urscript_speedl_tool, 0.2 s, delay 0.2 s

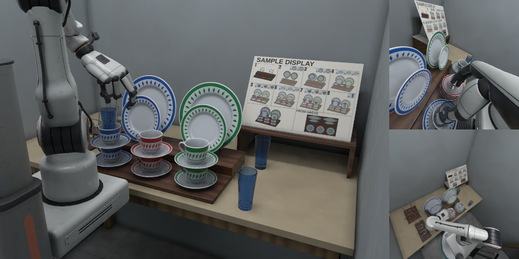R -274 340 1198, 8 97 21, 91 2 -41, 77, tips 22 17 177, 34 116 178, 9 116 178, -14 57 93, -30 55 85. Base. Camera 1367, 0 35 94, 100 -1 0

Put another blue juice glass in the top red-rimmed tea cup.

speedl(in_tool([0.059, 0.237, 0.021, 0.02, -0.13, -0.10]), a=5)
rq_move(109)
set_thumb([0.000, 0.000, 0.000])
set_index([0.000, 0.000, 0.000])
set_middle([0.000, 0.000, 0.000])
set_ring([0.000, 0.000, 0.000])
set_little([0.000, 0.000, 0.000])
set_base([0.000, 0.000, 0.00])
